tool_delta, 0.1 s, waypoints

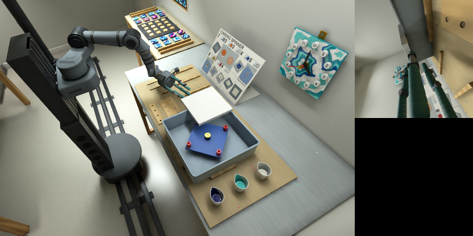R -17 795 829, 70 5 -71, -29 93 -22, 50. Base. Camera 1737, -7 77 63, 100 9 0

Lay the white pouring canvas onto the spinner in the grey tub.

R486490508492513471500 B500501500
